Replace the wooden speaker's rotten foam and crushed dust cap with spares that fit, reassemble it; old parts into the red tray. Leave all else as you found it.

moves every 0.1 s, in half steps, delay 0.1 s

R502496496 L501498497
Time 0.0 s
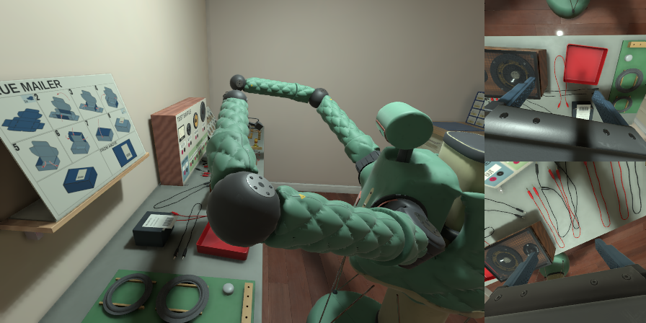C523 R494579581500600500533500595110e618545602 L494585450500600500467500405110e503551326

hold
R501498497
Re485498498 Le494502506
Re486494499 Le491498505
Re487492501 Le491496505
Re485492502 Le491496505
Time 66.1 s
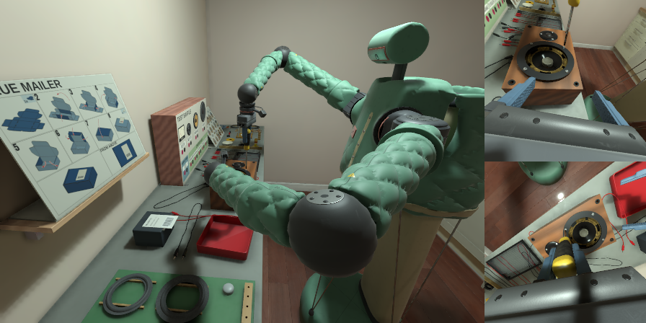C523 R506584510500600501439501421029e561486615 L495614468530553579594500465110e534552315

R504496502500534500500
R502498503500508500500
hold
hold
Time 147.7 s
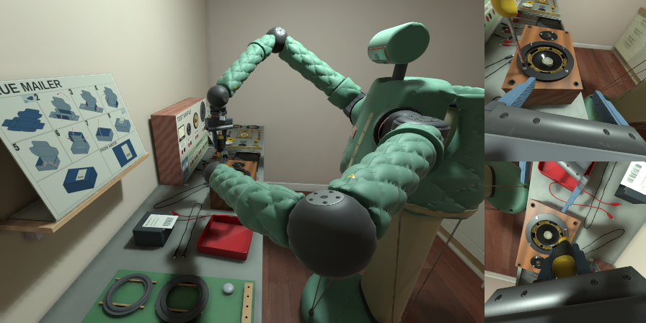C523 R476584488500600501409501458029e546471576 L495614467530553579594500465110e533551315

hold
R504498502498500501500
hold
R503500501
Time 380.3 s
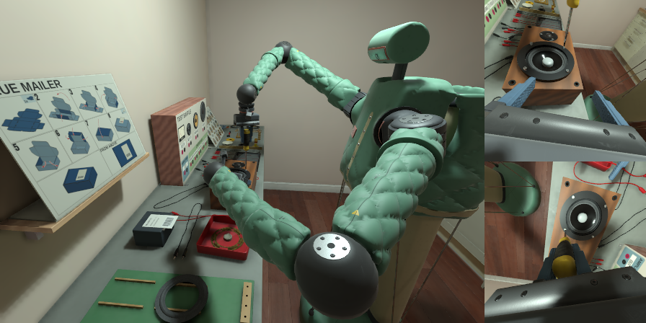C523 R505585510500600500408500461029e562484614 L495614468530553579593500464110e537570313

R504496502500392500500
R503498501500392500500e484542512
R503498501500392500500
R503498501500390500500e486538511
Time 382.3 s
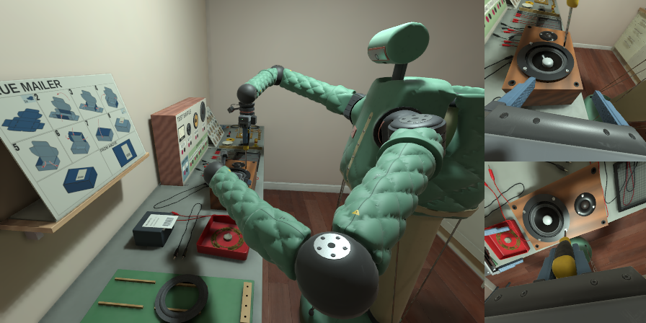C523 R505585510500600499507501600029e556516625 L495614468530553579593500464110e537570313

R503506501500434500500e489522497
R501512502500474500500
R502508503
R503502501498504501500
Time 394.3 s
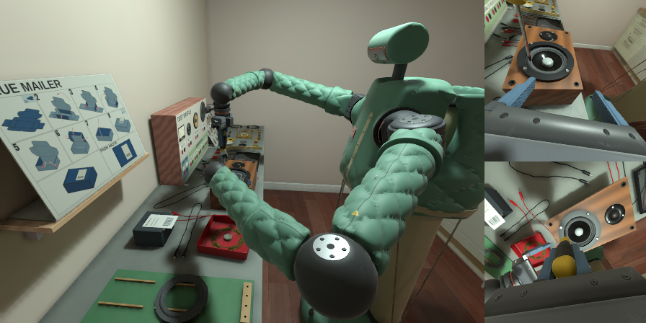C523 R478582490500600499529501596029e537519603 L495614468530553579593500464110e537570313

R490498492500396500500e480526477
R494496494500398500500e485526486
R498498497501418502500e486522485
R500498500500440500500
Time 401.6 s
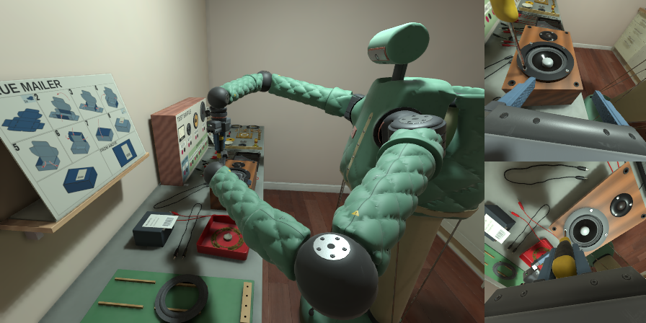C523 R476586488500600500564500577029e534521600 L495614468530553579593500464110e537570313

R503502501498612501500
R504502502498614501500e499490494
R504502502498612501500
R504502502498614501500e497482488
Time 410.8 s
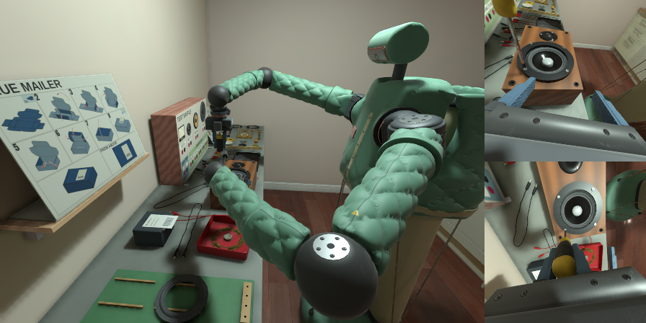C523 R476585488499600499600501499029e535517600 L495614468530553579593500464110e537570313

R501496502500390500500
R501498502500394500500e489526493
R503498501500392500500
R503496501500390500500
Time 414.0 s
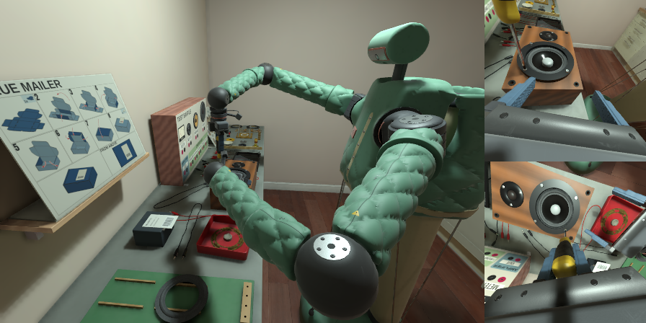C523 R476586488500600501527501404029e536512598 L495614468530553579593500464110e537570313

R503502501499610503500
R503502501498612501500e497480483
R501502502498612501500
R503502501500612500500
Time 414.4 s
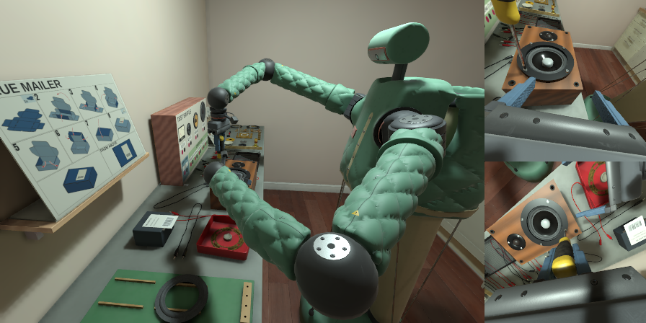C523 R476586488500600501447501415029e537506596 L495614468530553579593500464110e537570313

R503502501501610502500
R503502501499612503500e498478480
R502496503498582501500
R502488503498528501500
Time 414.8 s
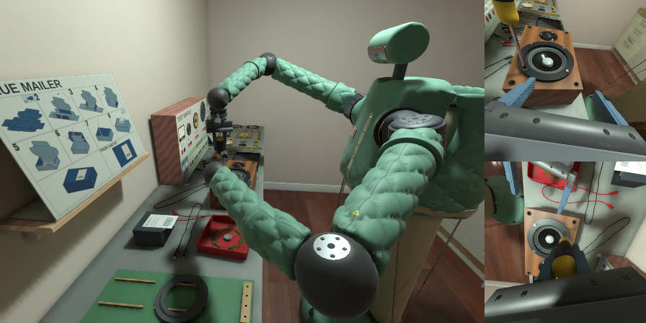C523 R476586488500600501401500485029e538498593 L495614468530553579593500464110e537570313

R502484503500474500500
R504488502500426500500
R504494502500400500500e486536504
R504496502500392500500
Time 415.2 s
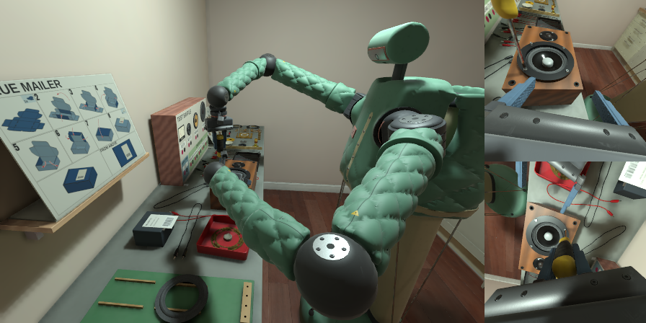C523 R476585488500600501418500442029e538501595 L495614468530553579593500464110e537570313

R504498500500392500500
R503498501500394500500e487538501
R504498502500394500500
R504496502500392500500
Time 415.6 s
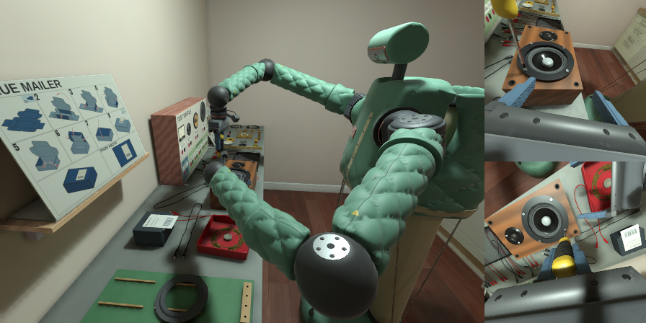C523 R476585488500600501487501401029e537508597 L495614468530553579593500464110e537570313

R504496502500394500500e488534500
R502498503500394500500
R501496502500394500500
R501498502500392500500e488530495
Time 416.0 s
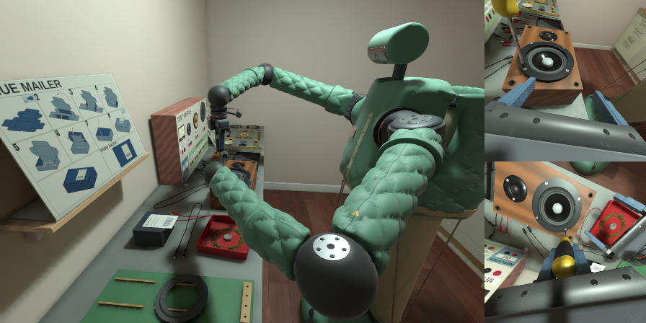C523 R476585488499600501564501423029e536514599 L495614468530553579593500464110e537570313

R504496502500392500500
R504498502499392498500
R503498501499392498500e489532497
R501498502500390500500
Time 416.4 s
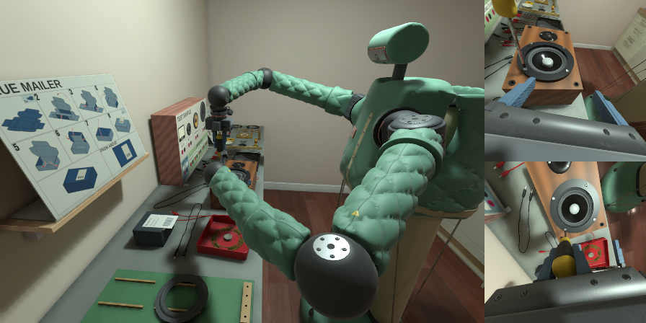C523 R476585488500600500599500484029e535518600 L495614468530553579593500464110e537570313

R501498502500390500500
R503496501500392500500e490530494
R503496501500392500500
R503496501500392500500e491522493
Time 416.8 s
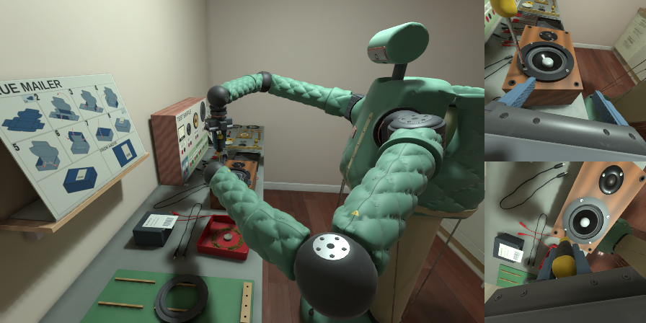C523 R475585488500600500571500570029e534524601 L495614468530553579593500464110e537570313

R503498501500392500500
R503496501500390500500
R503496501500392500500e489522490
R504502502500414500500
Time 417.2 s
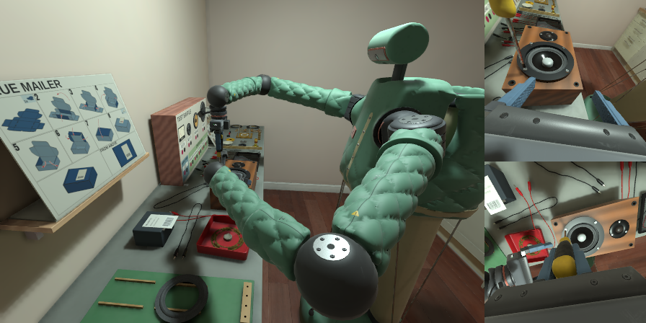C523 R475585488500600500497500600029e533527601 L495614468530553579593500464110e537570313

R504510502500456500500
R503512501
hold
R503502501500522500500
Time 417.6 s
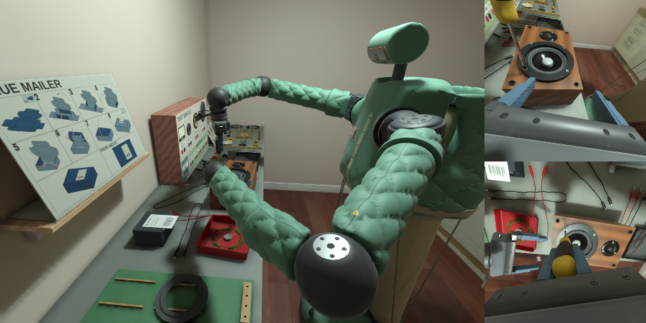C523 R475586488500600500477500597029e533528600 L495614468530553579593500464110e537570313

R501502502498566501500
R502502503498598501500e498498497
R502502503498610501500
R503502501498614501500e498490492
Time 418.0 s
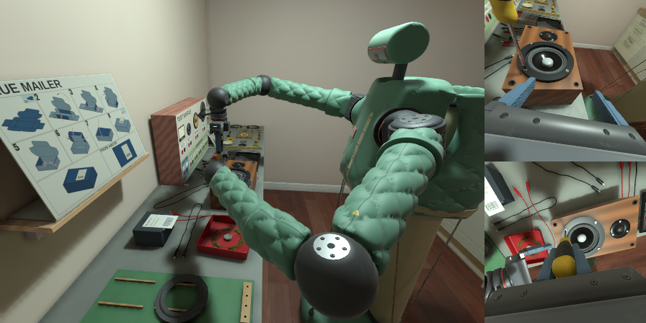C523 R475586488500600500530500596029e533527601 L495614468530553579593500464110e537570313

R503502501500610500500
R503502501500612500500
R504502502498614501500e498490492
R504502502498614501500
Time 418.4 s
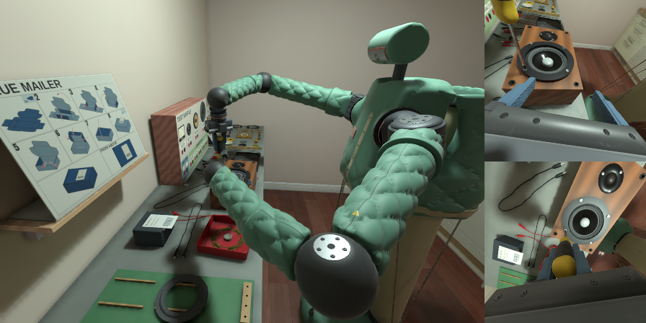C523 R475586488500600500591500542029e534523600 L495614468530553579593500464110e537570313

R504502502498614501500
R503502501499610503500
R503502501501610502500e496486489
R503502501500612500500
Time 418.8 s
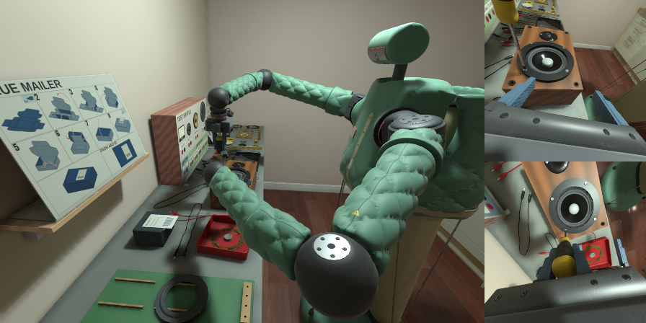C523 R476586488500600500588500452029e535518599 L495614468530553579593500464110e537570313

R503502501499614503500e498484489
R503502501499612503500
R503502501498612501500
R503502501498612501500e497484488
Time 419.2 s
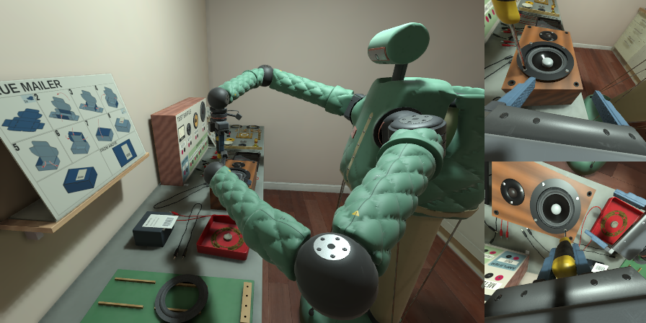C523 R476586488500600501521501402029e535513598 L495614468530553579593500464110e537570313

R503502501498612501500
R503502501499614503500
R503502501501614502500
R501502502500614500500e497480483
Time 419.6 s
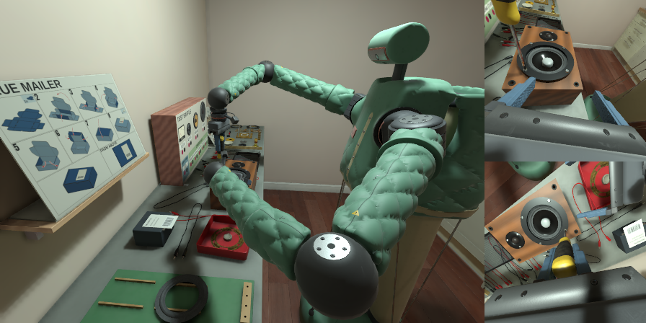C523 R476586488500600501441501419029e536507596 L495614468530553579593500464110e537570313

R501502502498610501500
R503502501499610503500
R503502501501594502500
R501502502500552500500
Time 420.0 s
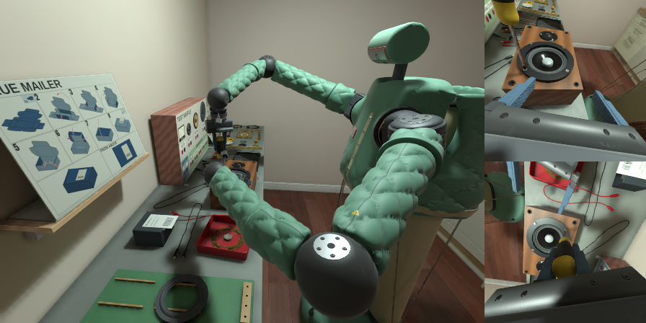C523 R476587488500600501401500483029e537501594 L495614468530553579593500464110e537570313

R502502503
R504502502498504501500
hold
R504498502498498501500
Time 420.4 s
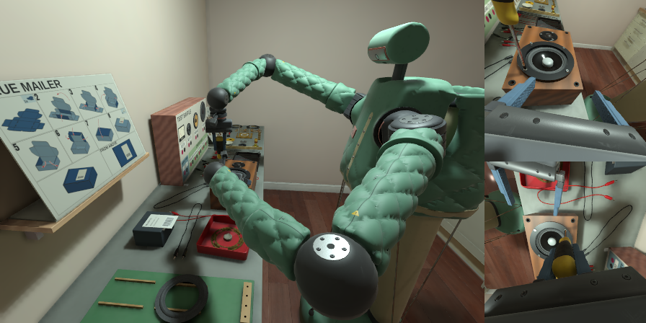C523 R476587488500600501400500491029e537501594 L495614468530553579593500464110e537570313

R504490502500490500500e494506494
R503484501500468500500e494510497
R503488501500432500500e489522497
R504494502500404500500e487534501
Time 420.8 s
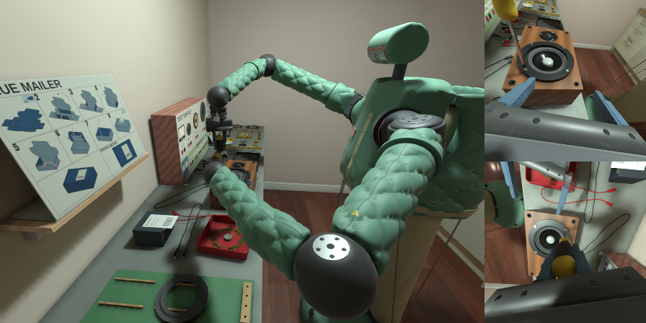C523 R476585487500600501407500464029e538501594 L495614468530553579593500464110e537570313

R503498505500392500500
R502496503500392500500
R503498501500392500500
R503496501500392500500e487532498
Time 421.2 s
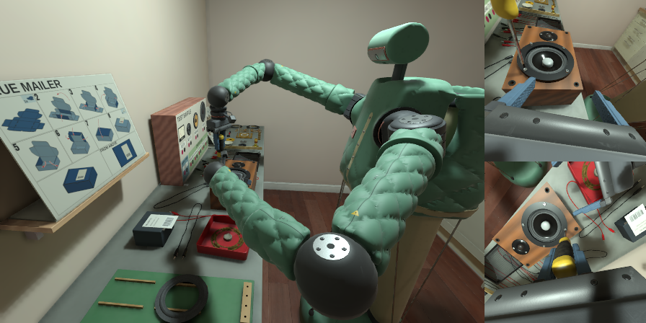C523 R476585488499600501462501407029e536508597 L495614468530553579593500464110e537570313

R504498502500390500500
R504496502500392500500
R504498502499392498500
R502498503499390498500e490532499
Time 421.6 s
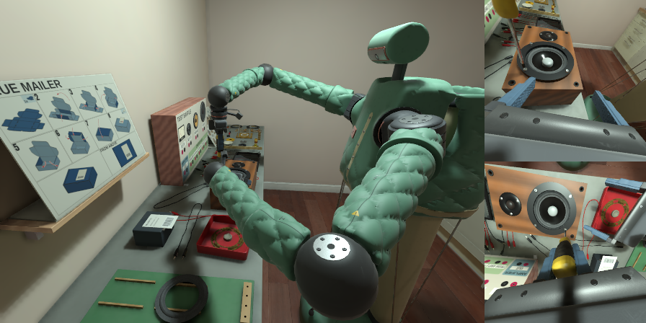C523 R476585488499600501533501406029e536513598 L495614468530553579593500464110e537570313

R502496503500392500500
R503496501500392500500
R503498501500392500500e489530497
R501498502500392500500
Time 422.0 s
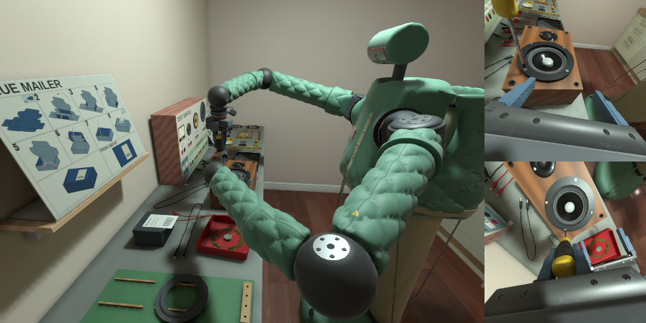C523 R476585488500600500592500460029e535518600 L495614468530553579593500464110e537570313

R503496501500390500500
R503498501500390500500e492528498
R501498502500392500500
R503496501500392500500
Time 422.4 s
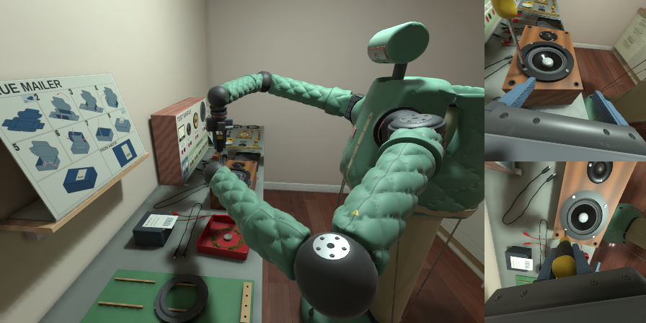C523 R475585488499600500591501541029e534522600 L495614468530553579593500464110e537570313

R503496501500392500500e491524493
R503496501500390500500
R503496501500390500500
R504498502502392499500e491524493
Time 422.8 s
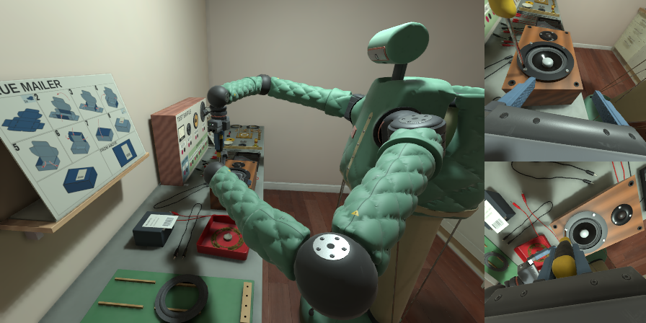C523 R475585488500600499531501595029e534526601 L495614468530553579593500464110e537570313

R504498502500406500500
R503496501500448500500
R501496502500484500500
hold
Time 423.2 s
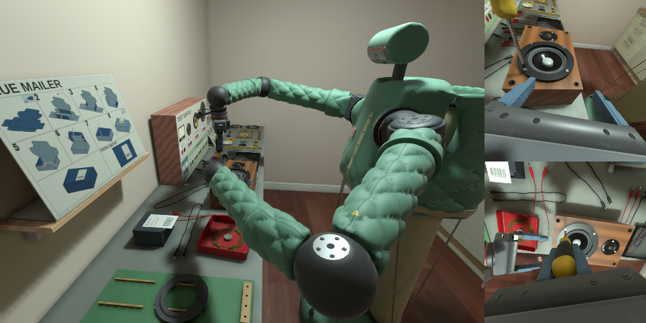C523 R475585488500600500477500597029e533529601 L495614468530553579593500464110e537570313

R504498502
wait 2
R503504501
R503512501
R503510501e494510494
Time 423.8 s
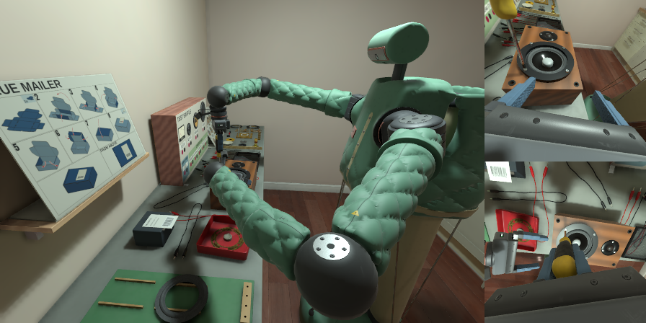C523 R475586488500600500477500597029e533530601 L495614468530553579593500464110e537570313

R503504501e494502490
R503502501500534500500
R503502501500578500500
R502502503498604501500
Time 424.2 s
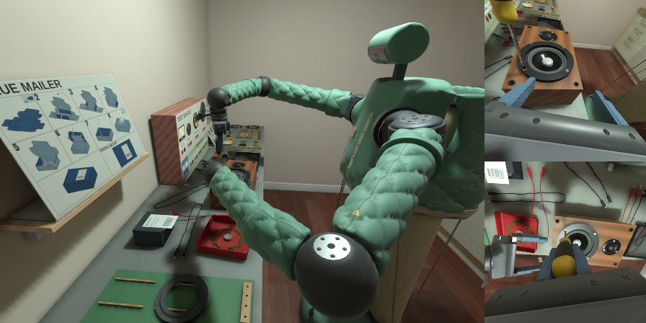C523 R475587488500600501495499600029e533528600 L495614468530553579593500464110e537570313

R502502503498612501500e498496497
R504502502498614501500
R503502501498612501500
R503502501498612501500e498490492
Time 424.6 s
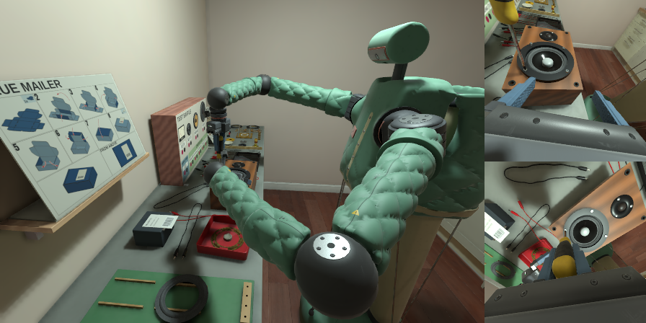C523 R476587488500600500571500571029e534526601 L495614468530553579593500464110e537570313

R503502501498610501500
R503502501498610501500
R503502501498614501500
R503502501498610501500e497488490
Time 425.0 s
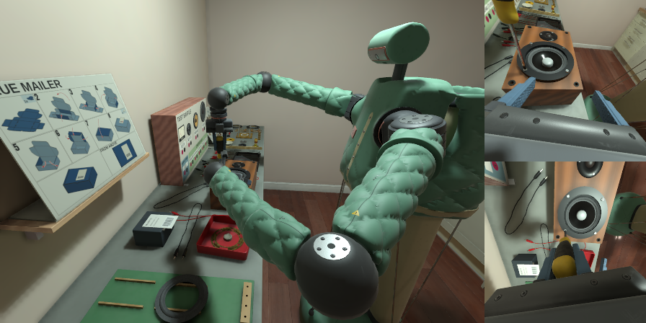C523 R476587488500600500600500505029e534522600 L495614468530553579593500464110e537570313

R503502501499612503500
R504502500499612503500
R503502501499610503500e497486488
R503502501498614501500
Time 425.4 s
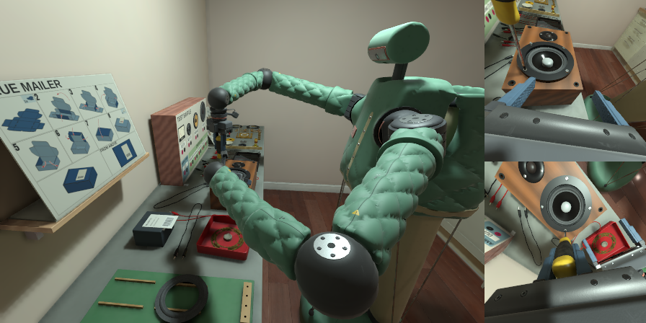C523 R476587488500600500563501422029e535516599 L495614468530553579593500464110e537570313

R503502501498612501500
R503502501498610501500
R503502501500612500500e495484484
R503502501500610500500
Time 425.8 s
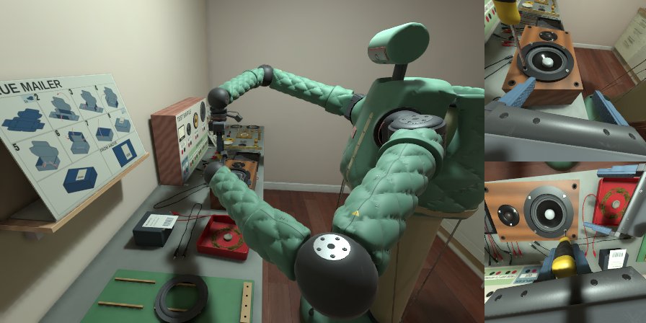C523 R476587488500600501495501400029e535513598 L495614468530553579593500464110e537570313

R503502501501592502500
R503502501501560502500
R501502502498546501500
R502498503500492500500
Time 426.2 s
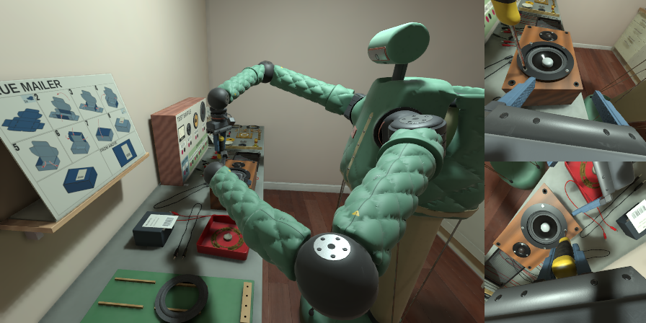C523 R476587488500600501435501424029e536509597 L495614468530553579593500464110e537570313

R504498502500476500500
hold
hold
hold
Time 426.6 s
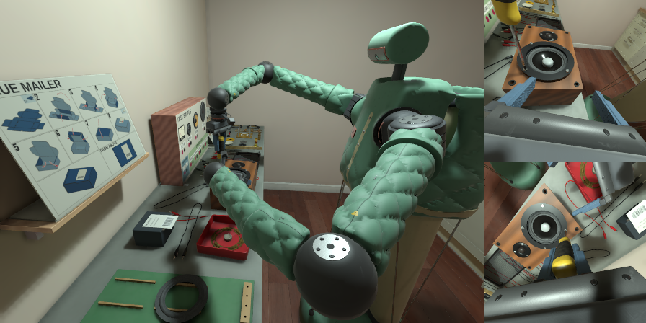C523 R476587488500600501440501420029e536510597 L495614468530553579593500464110e537570313

R504480502
R502466503500496500500
R502472503500478500500
R505488504500454500500
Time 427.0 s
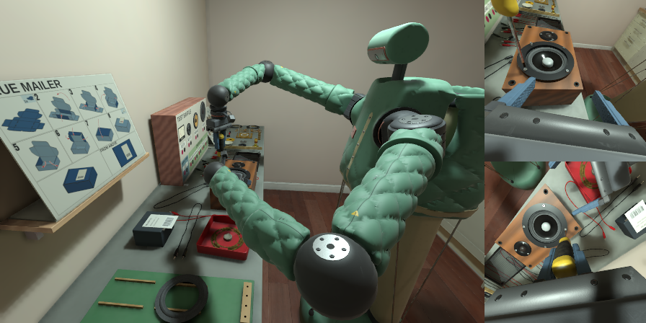C523 R476583488500600501443501418029e537508597 L495614468530553579593500464110e537570313

R504496507500426500500e492526502
R503496512500406500500e494528506
R503494517500398500500e497530511
R505494520499394498500e498536515
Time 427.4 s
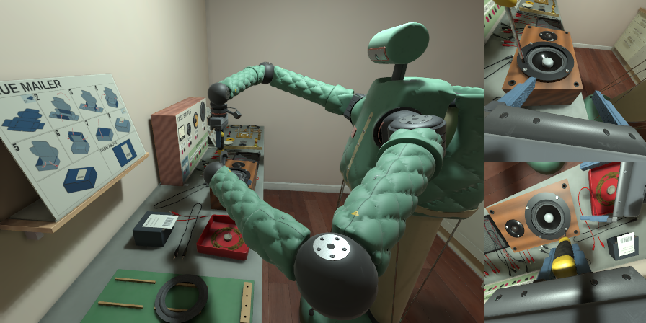C523 R476582489499600501489501401029e537511599 L495614468530553579593500464110e537570313

R507494524499394498500e500532516
R507494528500392500500e503528517
R507494528500394500500e504530519
R506494529500394500500e504530519
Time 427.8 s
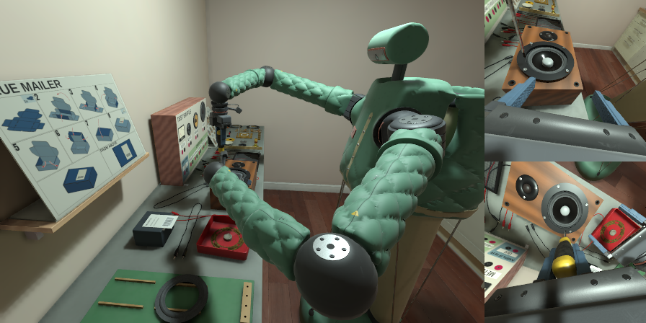C523 R477581494499600500564501423029e539516604 L495614468530553579593500464110e537570313

R505496532500394500500e505532520
R506496534500392500500e506534522
R509498534499392498500e507530519
R508498533499394498500e508524518
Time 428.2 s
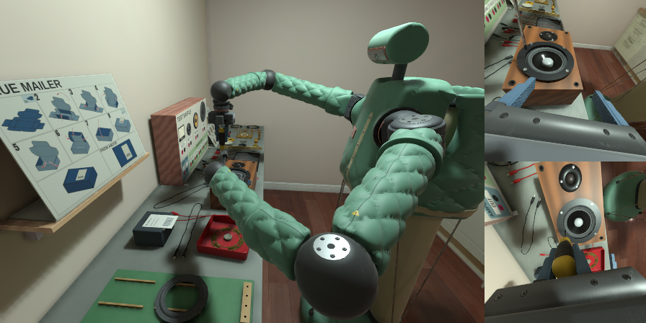C523 R477581501499600500600501503029e542522612 L495614468530553579593500464110e537570313

R508498533500394500500
R507498531500392500500
R505500527500394500500
R505500527500394500500e504522511
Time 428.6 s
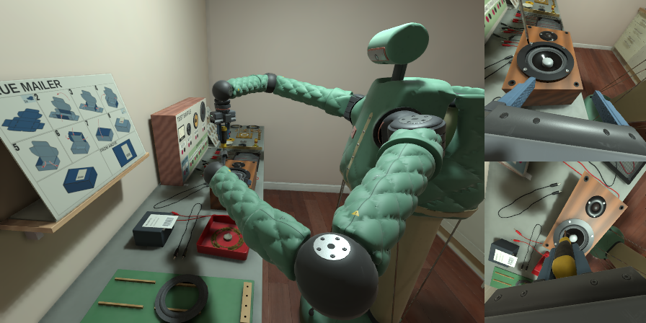C523 R479581508500600499567501575029e545527617 L495614468530553579593500464110e537570313

R507500524500394500500e502520508
R507500519500394500500e501520506
R505500516500394500500e499518503
R505498513500400500500
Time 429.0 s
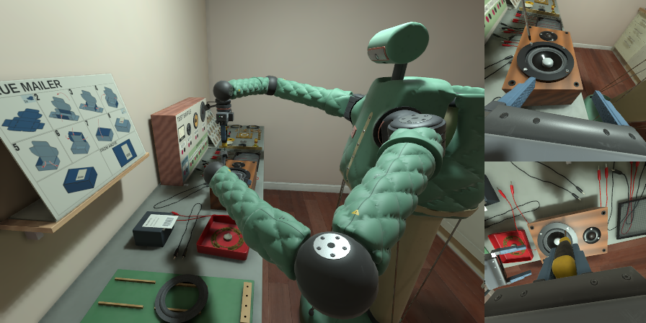C523 R479582513500600499493501600029e547530620 L495614468530553579593500464110e538570313

R505498509500416500500
R503498505500438500500
R501498502501468502500
R503496501
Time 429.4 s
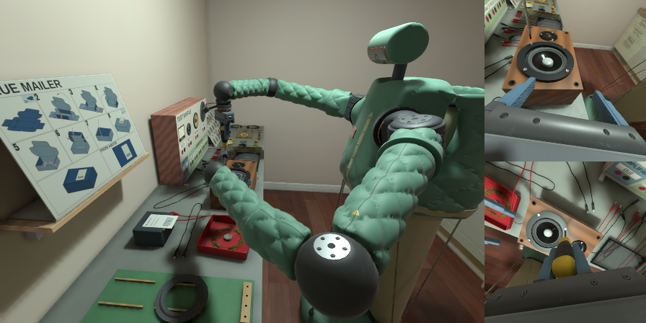C523 R479582514501600500441501580029e547532620 L495614468530553579593500464110e538570313

hold
hold
R503506501499500498500
R503512501
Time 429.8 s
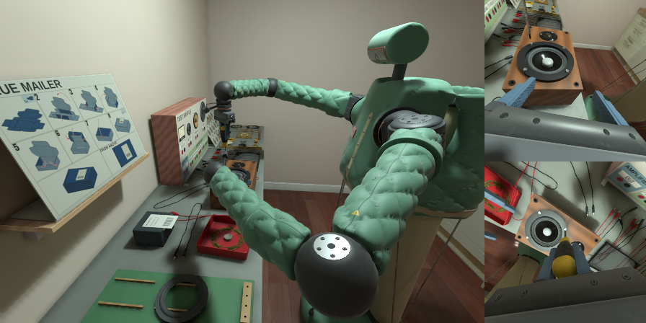C523 R479582514500600500439500580029e547533620 L495614468530553579593500464110e538570313

R501516502
R501516502500508500500
R504510502500544500500e494502494
R504502502500584500500e498494497
